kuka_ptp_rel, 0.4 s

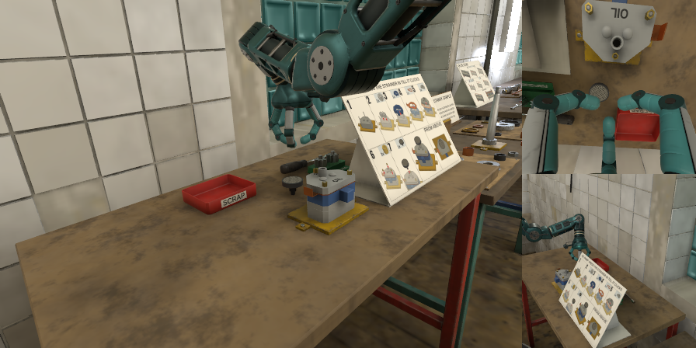R joints 6 43 65 -43 -112 -92, 572 -117 147, 0 0 -100, 32 95 0, 29, tips 0 -23 137, 20 11 136, -20 11 136. Torso joints 781. Base. Camera 1 353 346, 79 -51 -34, -56 -82 -8

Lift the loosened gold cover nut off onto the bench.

PTP_REL {A1 -0.03, A2 0.43, A3 -1.11, A4 0.14, A5 0.41, A6 0.44}
GRIP(29.9)
SET_base({forward -65.9, left 0.0, turn_left 0.02})
